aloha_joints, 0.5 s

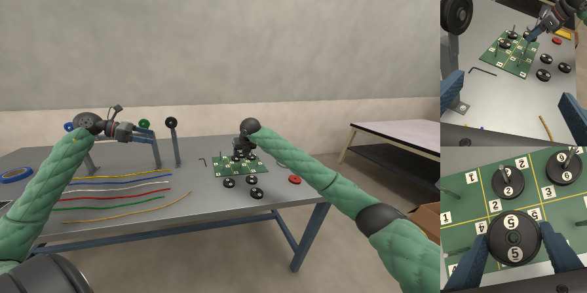R joints 71 6 -64 92 -129 91 40, 814 237 106, 40 26 -88, 54 -84 0, 60. L joints -13 56 51 123 -72 74 -24, 546 575 251, 68 -63 -38, -66 -75 4, 110. Torso joints 571. Camera 143 46 509, 80 38 -46, 43 -90 0
[-0.224, 0.978, 0.884, 2.141, -1.258, 1.298, -0.410, 1.00, 1.248, 0.110, -1.125, 1.604, -2.248, 1.595, 0.706, 0.54, 0.571]

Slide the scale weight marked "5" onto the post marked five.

[-0.225, 0.977, 0.886, 2.141, -1.258, 1.299, -0.410, 1.00, 1.241, 0.117, -1.128, 1.612, -2.252, 1.591, 0.707, 0.45, 0.571]
